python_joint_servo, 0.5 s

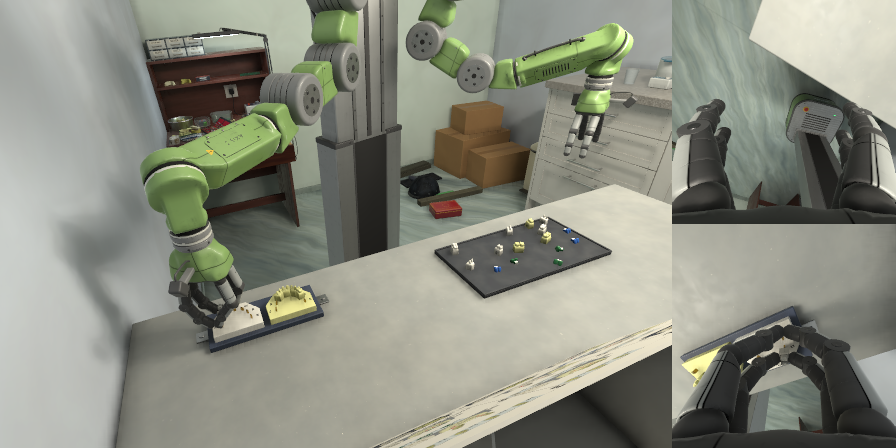R joints 64 15 52 21 146 107 -151, 311 -661 58, 0 0 -100, -60 -80 0, 0, tips 18 -6 146, 18 7 146, -18 12 147, -18 -12 147. L joints 30 -29 75 62 53 -139 127, 399 379 122, 0 0 -100, 23 -97 0, 126, tips 18 74 147, 18 -74 147, -18 -74 147, -18 74 147. Torso joints 823. Base. Camera 843 -742 504, -73 47 -50, 57 81 -7
right.servo_j([1.111, 0.263, 0.915, 0.363, 2.546, 1.873, -2.636])
right.gripper.move(0.000)
right.move_thumb(0.018, -0.006, 0.146)
right.move_index(0.018, 0.007, 0.146)
right.move_middle(-0.018, 0.012, 0.147)
right.move_ring(-0.018, -0.012, 0.147)
left.servo_j([0.521, -0.499, 1.303, 1.090, 0.929, -2.428, 2.211])
left.gripper.move(0.126)
left.move_thumb(0.018, 0.074, 0.147)
left.move_index(0.018, -0.074, 0.147)
left.move_middle(-0.018, -0.074, 0.147)
left.move_ring(-0.018, 0.074, 0.147)
torso.move(0.823)
base.move(0.000, 0.000, 0.000)

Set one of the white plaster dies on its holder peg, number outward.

right.servo_j([1.112, 0.276, 0.872, 0.365, 2.565, 1.833, -2.618])
right.move_thumb(0.018, -0.004, 0.145)
right.move_index(0.018, 0.004, 0.144)
right.move_middle(-0.018, 0.006, 0.145)
right.move_ring(-0.018, -0.006, 0.145)
